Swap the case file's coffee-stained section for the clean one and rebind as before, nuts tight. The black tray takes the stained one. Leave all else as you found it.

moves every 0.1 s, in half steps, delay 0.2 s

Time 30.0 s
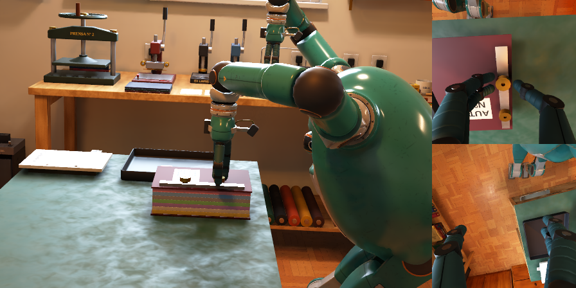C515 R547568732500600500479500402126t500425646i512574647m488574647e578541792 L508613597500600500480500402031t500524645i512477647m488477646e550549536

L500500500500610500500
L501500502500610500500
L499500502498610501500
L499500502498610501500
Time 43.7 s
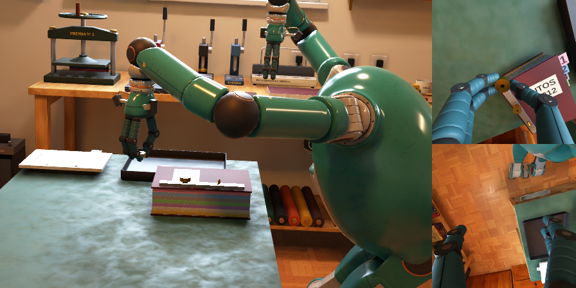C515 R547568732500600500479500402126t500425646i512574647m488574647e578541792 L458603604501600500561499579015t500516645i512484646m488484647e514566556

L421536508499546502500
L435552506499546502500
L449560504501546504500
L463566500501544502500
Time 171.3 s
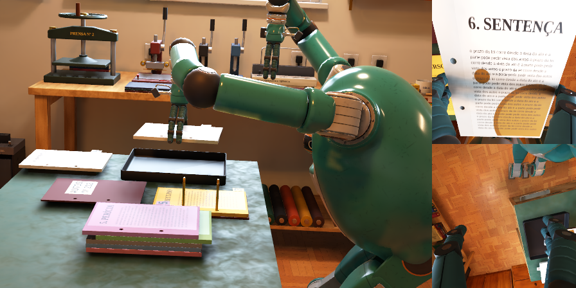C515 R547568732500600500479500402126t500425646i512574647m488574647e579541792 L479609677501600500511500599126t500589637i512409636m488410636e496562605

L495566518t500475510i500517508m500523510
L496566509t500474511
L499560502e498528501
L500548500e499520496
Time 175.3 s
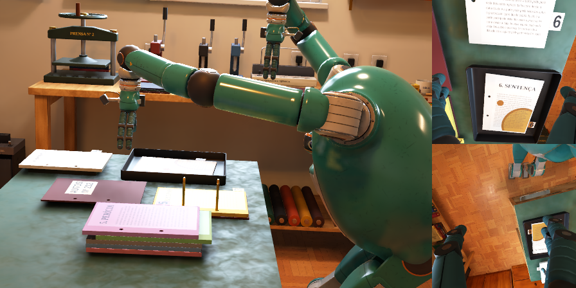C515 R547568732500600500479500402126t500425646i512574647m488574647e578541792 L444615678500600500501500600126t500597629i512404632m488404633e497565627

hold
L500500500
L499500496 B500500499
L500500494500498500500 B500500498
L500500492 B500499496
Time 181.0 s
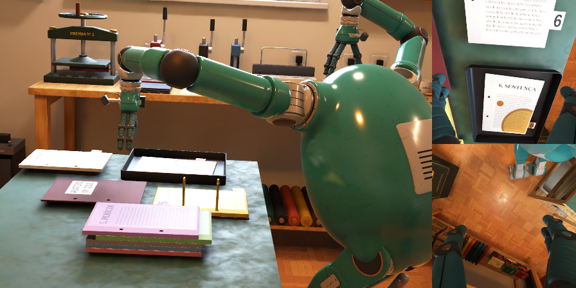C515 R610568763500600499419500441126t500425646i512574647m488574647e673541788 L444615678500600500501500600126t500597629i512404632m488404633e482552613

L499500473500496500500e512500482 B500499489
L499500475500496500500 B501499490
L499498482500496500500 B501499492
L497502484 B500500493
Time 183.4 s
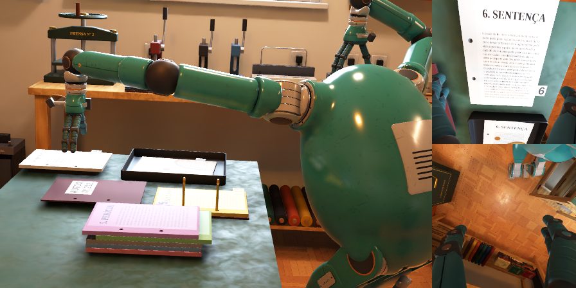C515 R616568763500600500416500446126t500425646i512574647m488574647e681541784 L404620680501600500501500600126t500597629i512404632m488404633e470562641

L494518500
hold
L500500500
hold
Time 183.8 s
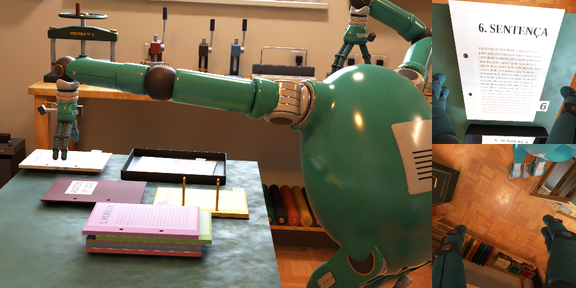C515 R616567763500600500416500446126t500425646i512574647m488574647e681541784 L400625680500600500501500600126t500597629i512404632m488404633e468567649

hold
L500508500
L499518498
L499530498
L498536499500502500500
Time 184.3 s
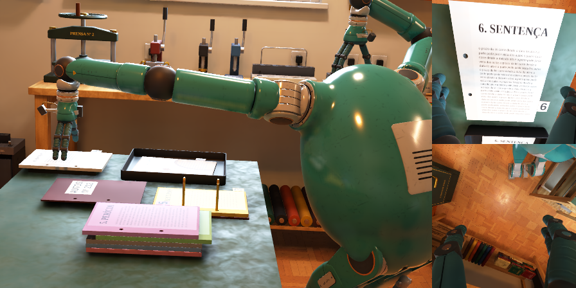C515 R616568763500600499416500446126t500425646i512574647m488574647e681541784 L400626680500600500501500600126t500597629i512404632m488404633e468567649

L500532500
L500522500
L500512500
hold
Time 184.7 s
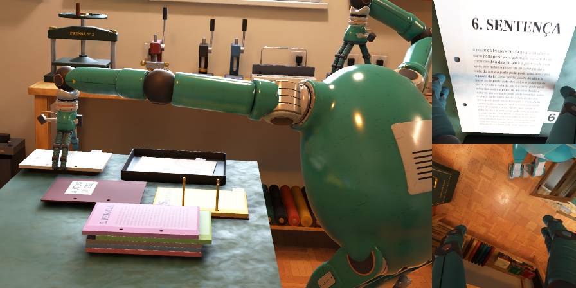C515 R616568763500600499416500446126t500425646i512574647m488574647e681541784 L400633679500600500502500600126t500597629i512404632m488404633e468570649

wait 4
L499500498
hold
hold
hold
Lt500493506i500506503m500506503
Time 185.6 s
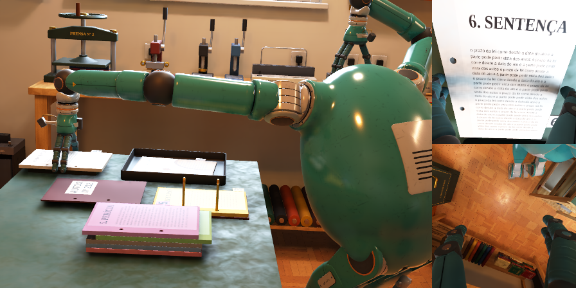C515 R616568763500600499416500446126t500425646i512574647m488574647e681541784 L400634679500600500502500600126t500597629i512404632m488404633e468570649

L498502501t500491507
Lt500496504i500505504m500505504
Lt500501500i500502502m500502502
Lt500490506i500510506m500510506
Lt500475512i500520509m500520509
Lt500465513i500526510m500526510
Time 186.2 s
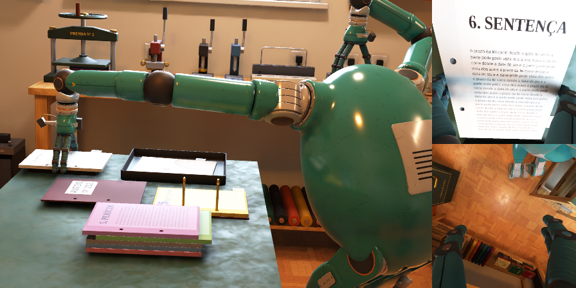C515 R616568763500600499416500446126t500425646i512574647m488574647e681541784 L399634679500600500502500600126t500594633i512408635m488408636e468571649

Lt500469512i500522509m500523509
Lt500468513i500523510m500523510
Lt500464513i500526511m500526511
Lt500463513i500527511m500528511
Lm500528511
Lt500465513i500527511m500527511
Lt500466513i500526511
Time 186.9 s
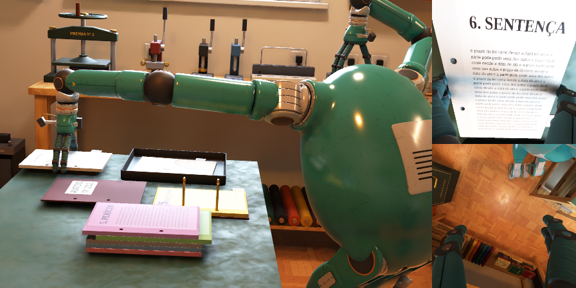C515 R617568763500600499416500446126t500425646i512574647m488574647e681541784 L399634679500600500502500600126t500590636i512411636m488411636e468570649

Lt500467512i500525510m500526510
Lt500469512i500523510m500524510
Lt500472511i500521509m500521509
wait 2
Lt500471512m500522510
L500500500t500470512i500523510m500523510
hold
L500498500
L500494500
L500490500
L502480501
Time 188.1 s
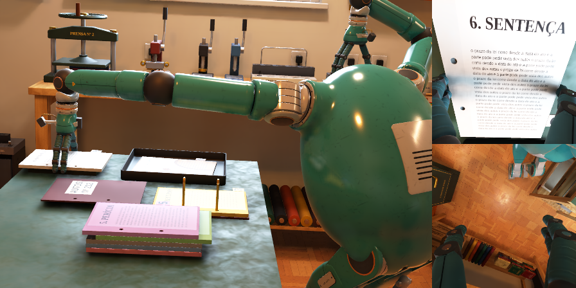C515 R616568763500600499416500446126t500425646i512574647m488574647e681541784 L399634679500600500502500600126t500590635i512411637m488411636e468570649

L502468501
L502450499
L506432500500502500500e504468499
L518418505500504500500e508460485
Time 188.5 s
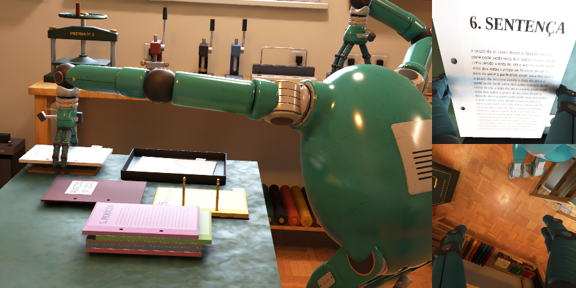C515 R616567763500600499416500446126t500425646i512574647m488574647e681541784 L400629679500600500502500600126t500590635i512411637m488411636e468569649

L534416511500508500500e509460473
L554426516500514500500
L575442522500518500500i500522510
L592462530500522500500
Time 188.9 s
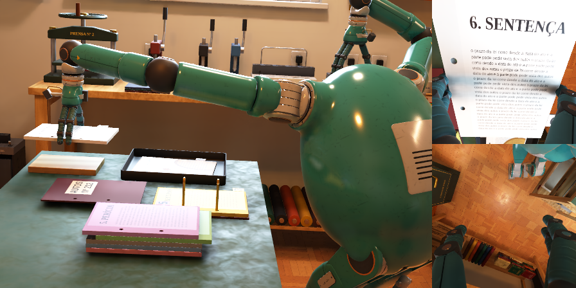C515 R616568763500600499416500446126t500425646i512574647m488574647e681541784 L405612681500600500507500600126t500590635i512411637m488411636e469561645

L599482534500524500500
L604494535499524498500
L604498535501526498500
L606500534501526498500
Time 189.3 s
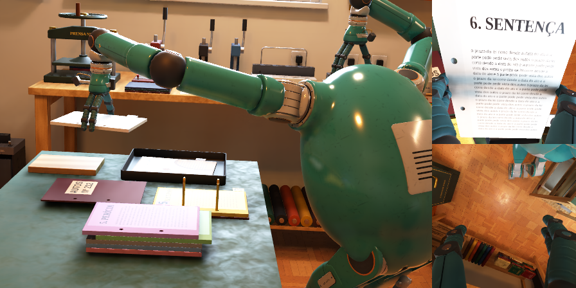C515 R616568763500600499416500446126t500425646i512574647m488574647e681541784 L424605687499600499523501597126t500590635i512411637m488411636e473556633

L606500536501526498500t500471512i500521509m500522510
L604500537501526498500
L604500537501526498500
L606500534499524498500
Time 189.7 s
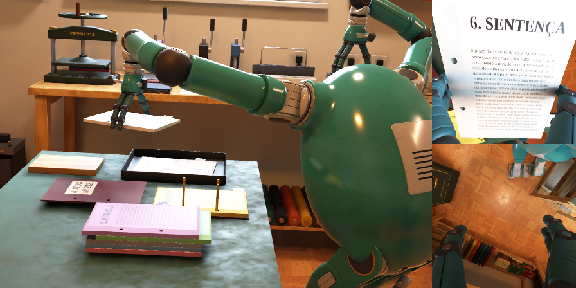C515 R616568763500600499416500446126t500425646i512574647m488574647e681541784 L447605695499600500541500591126t500590635i512411637m488411636e477553626

L606498534499526498500t500472511i500520509
L604498535499526498500
L602500535502524499500t500473511i500519508m500521509
L592500532502522499500
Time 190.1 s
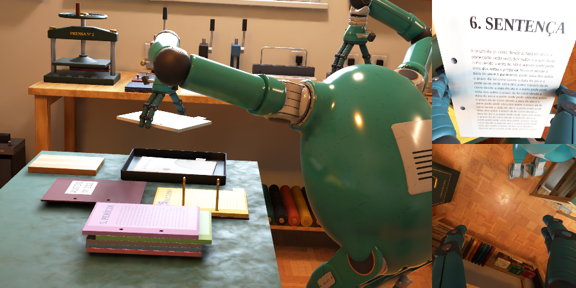C515 R616568763500600499416500446126t500425646i512574647m488574647e681541784 L469605702500600500558500582126t500590635i512411637m488411637e476553627

L581500527499520498500e488500537
L560498520499516498500t500472511i500520509m500522509
L539498514501510498500t500471512i500521510m500523510
L518500505
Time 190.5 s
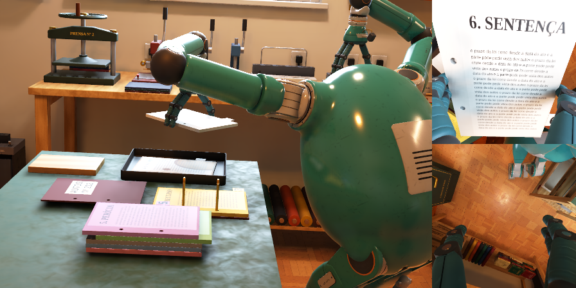C515 R616567763500600499416500446126t500425646i512574647m488574647e681541784 L488605709500600500570500572126t500590635i512411636m488411636e474554634

hold
L500498500500500500500
hold
Lt500473511i500519508m500521509
B500500506
Lt500474511i500518508m500520509 B500500516
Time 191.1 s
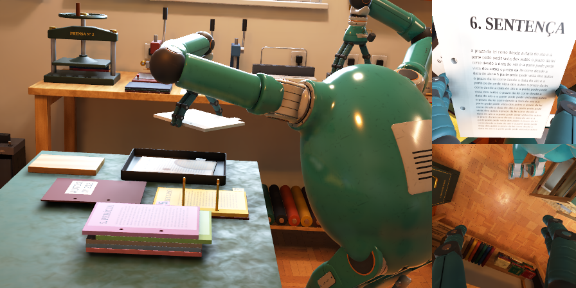C515 R616568763500600499416500446126t500425646i512574647m488574647e681541784 L492605710500600501572499569126t500590636i512411637m488411637e473554637

B500500528
Lt500473511i500520509m500521509 B500500538
B500500548
B499500558
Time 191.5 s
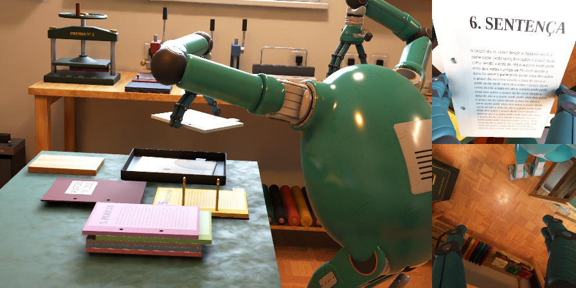C515 R612568764500600499418500443126t500425646i512574647m488574647e676541787 L490605705500600501569499573126t500590635i512411636m488411637e474554631

B499500565
B500500571
B500499575
B499499578
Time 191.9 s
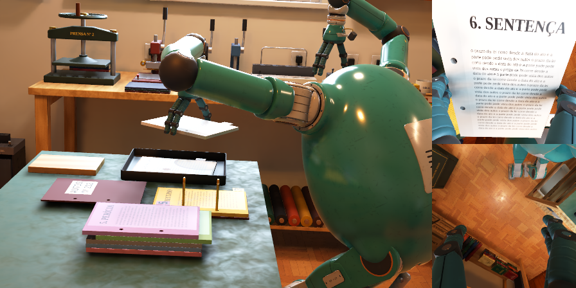C515 R596568762500600499429500430126t500425646i512574647m488574647e655541796 L486605684500600501556499583126t500590635i512411637m488411637e483554609

B499500579
B500500578
B500500576
B500500571
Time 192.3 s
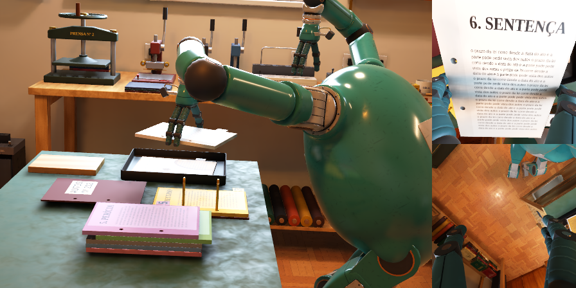C515 R576568757500600499447500415126t500425646i512574647m488574647e625541803 L486605655500600501535499594126t500590635i512411637m488411637e500554581

B500500565
B499500558
B499500549
B500499540
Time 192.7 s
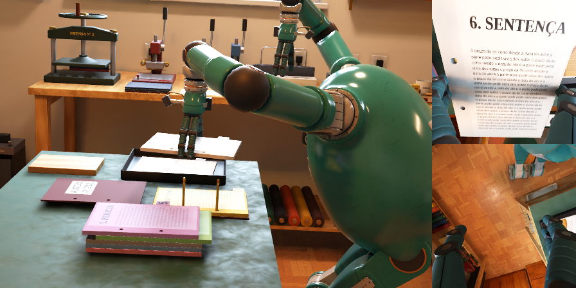C515 R557568747501600500466500406126t500425646i512574647m488574647e595541803 L492605628500600501514499599126t500590635i512411637m488411637e521554559

B500499529
B500500518
hold
hold
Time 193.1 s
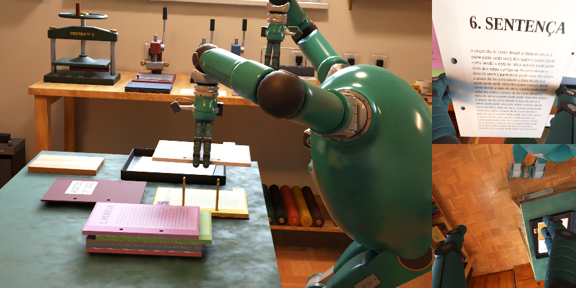C515 R548568740501600500478500402126t500425646i512574647m488574647e579541800 L498605614500600501502499600126t500590635i512411637m488411637e536554549

hold
hold
hold
hold
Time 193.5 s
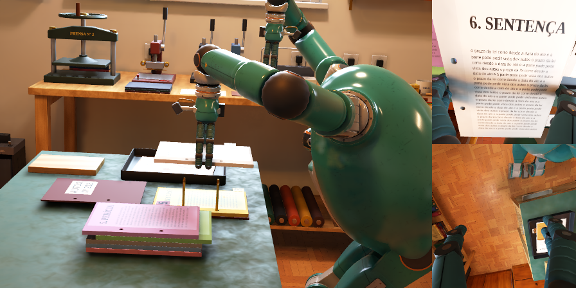C515 R547568739500600500479500402126t500425646i512574647m488574647e577541800 L498605613500600501501499600126t500590635i512411637m488411637e537554548

L499510502
L498520507
L498530507
L496534507502502499500
